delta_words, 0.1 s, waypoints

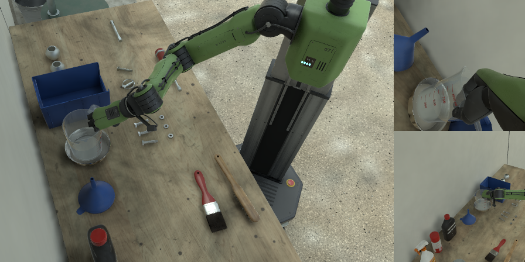R -209 1036 729, -34 87 35, -87 -15 -47, 0, tips 15 40 124, 20 54 125, 4 53 125, -13 54 121. Camera 1173, 8 81 58, 100 -10 0

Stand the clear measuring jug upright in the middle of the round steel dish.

R away 1 cw 1 open 14t500493500i501509500m500508500r500508500
